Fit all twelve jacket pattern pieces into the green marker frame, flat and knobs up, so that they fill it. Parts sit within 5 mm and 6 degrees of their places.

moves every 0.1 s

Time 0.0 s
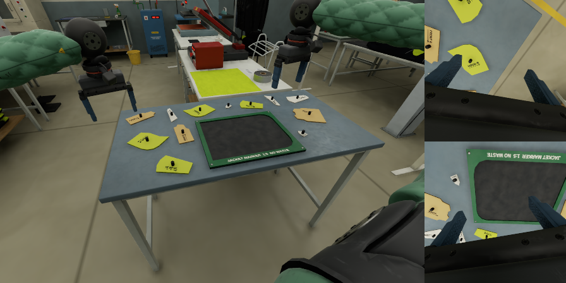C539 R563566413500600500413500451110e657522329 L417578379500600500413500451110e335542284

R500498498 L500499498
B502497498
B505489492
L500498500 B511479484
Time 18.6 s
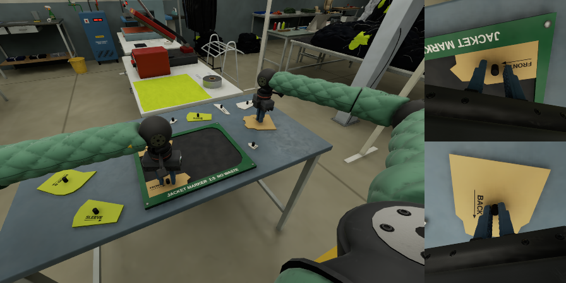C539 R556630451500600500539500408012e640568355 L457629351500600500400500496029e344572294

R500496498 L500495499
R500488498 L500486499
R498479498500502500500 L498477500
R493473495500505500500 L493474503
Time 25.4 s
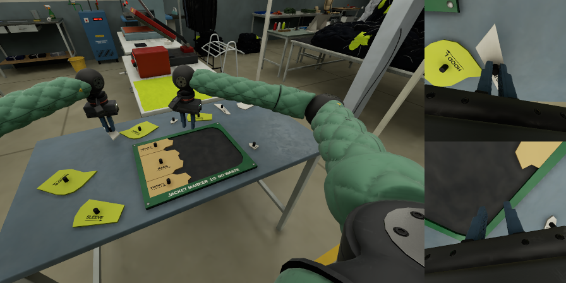C539 R471617420500600499402500522030e591577385 L387618413500600500404500472011e343561292

R532498555501480500500 L557497503500477500500
R532498554501481500500 L567498504500474500500
R532498554501481500500e500495501 L568498504500473500500
R530497553501481500500e497494502 L567498504501473500500
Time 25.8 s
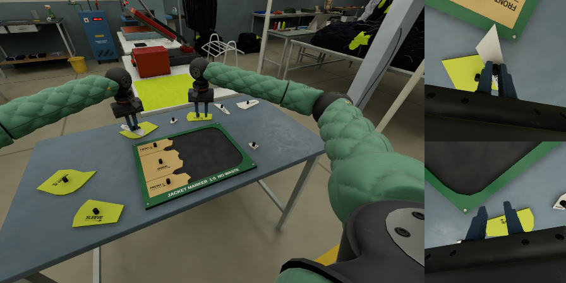C539 R484617442500600500400500495030e596575383 L414618415500600499420499440011e352562301

R530497554501480500500e492496504 L568499504501472500500
R531498554501480499500e489497505 L568498504500472500500
R531498554501480499500e486497506 L569498504500472499500
R530498553501481500500e483496507 L566498503501473499500
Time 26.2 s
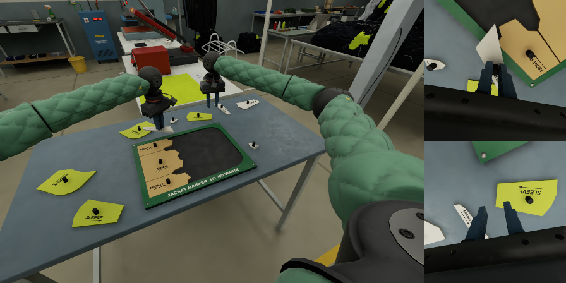C539 R497617465500600500405500468030e595572383 L442618417500600500450500414011e366563312

R530499552501481500500 L565499503501473500500
R526501545501483500500 L557501502500477500500
R521506537501486500500 L547503502500481500500
R513513524501491499500 L530507501500487500500
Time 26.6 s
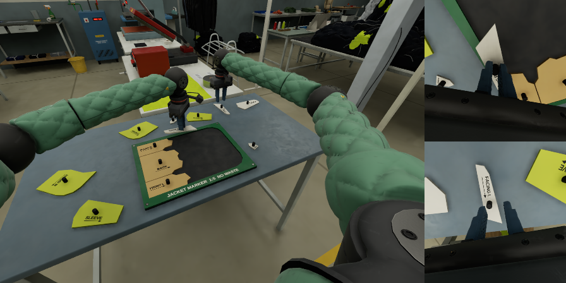C539 R507619483499600499415499448030e590570385 L463619418500600500478500402011e380564320

R507517513501494499500 L517511500501492500500
R502512505 L507515499
L502515498
L501509498
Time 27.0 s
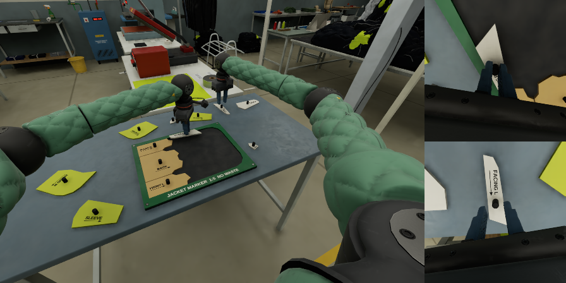C539 R509624485500600500417500445030e588572385 L467626418500600500483500402011e384568321

L500502499
hold
hold
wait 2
L499498498
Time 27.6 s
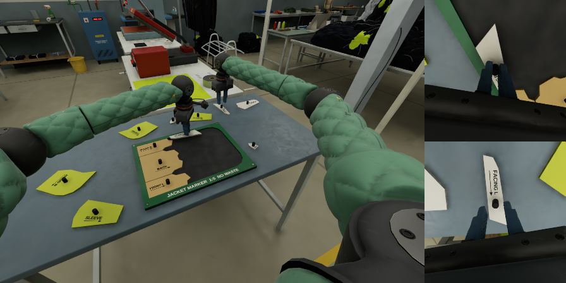C539 R509624485500600500417500445030e588572385 L467626418500600500483500402011e384568321

R499497498
L499498498
hold
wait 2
R500502498 L499499499
